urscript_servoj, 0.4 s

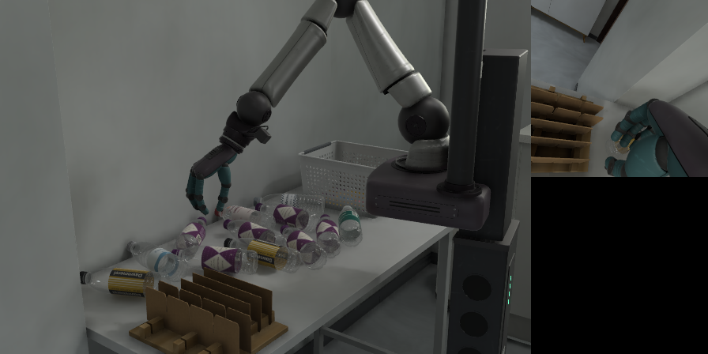R joints 4 37 49 112 -68 13 38, 436 329 991, 1 1 -100, 57 82 1, 20, tips 15 29 125, 21 64 125, 4 64 125, -12 64 122, -28 67 109. Torso joints 736. Base. Camera -303 1418 1453, 46 -84 -29, -88 -48 -2
servoj([0.0644, 0.6492, 0.8508, 1.9481, -1.1871, 0.2250, 0.6614])
rq_move(201)
set_thumb([0.015, 0.029, 0.125])
set_index([0.021, 0.064, 0.125])
set_middle([0.004, 0.064, 0.125])
set_ring([-0.012, 0.064, 0.122])
set_little([-0.028, 0.067, 0.109])
set_torso([0.736])
set_base([0.000, 0.000, 0.0000])

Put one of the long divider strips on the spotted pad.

servoj([-0.0210, 1.0061, 1.1012, 1.6686, -1.1129, 0.4555, 0.1816])
rq_move(202)
set_base([0.000, 0.000, -0.0001])
